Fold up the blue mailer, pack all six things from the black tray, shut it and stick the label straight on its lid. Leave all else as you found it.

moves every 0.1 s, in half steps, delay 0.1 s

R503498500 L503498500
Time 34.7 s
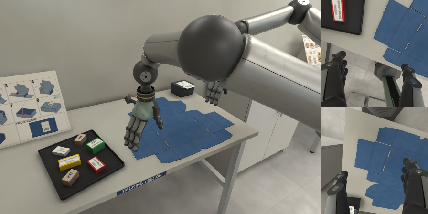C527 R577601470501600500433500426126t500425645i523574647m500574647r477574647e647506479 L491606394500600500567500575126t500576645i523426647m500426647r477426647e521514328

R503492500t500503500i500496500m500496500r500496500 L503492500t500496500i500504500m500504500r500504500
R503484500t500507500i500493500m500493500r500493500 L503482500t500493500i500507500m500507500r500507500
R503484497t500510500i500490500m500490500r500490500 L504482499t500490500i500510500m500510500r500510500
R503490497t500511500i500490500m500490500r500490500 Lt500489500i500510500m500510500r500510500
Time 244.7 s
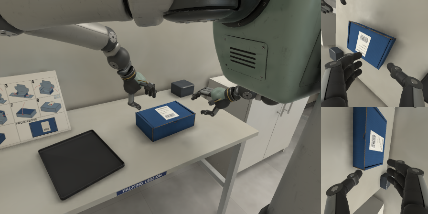C527 R550603450439557554457418538058t500461645i523538647m500537647r477538647e669551427 L486593439533586538443550435059t500539645i523462646m500462646r477462646e429502350

done
